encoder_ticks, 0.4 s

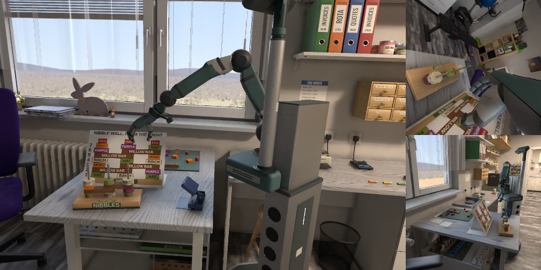R joints -48 20 105 13 -34, 463 433 1030, 36 -10 -93, 27 96 0, 56, tips 15 11 125, 23 82 125, 6 82 125. Torso joints 613. Base. Camera -622 975 1341, 74 -63 -23, -64 -77 4
1506,2274,3247,2190,1663,56,15,11,125,23,82,125,6,82,125,613,0,0,2048

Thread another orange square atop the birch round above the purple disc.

1612,2212,3260,2242,1654,56,15,11,125,23,82,125,6,82,125,613,0,0,2048
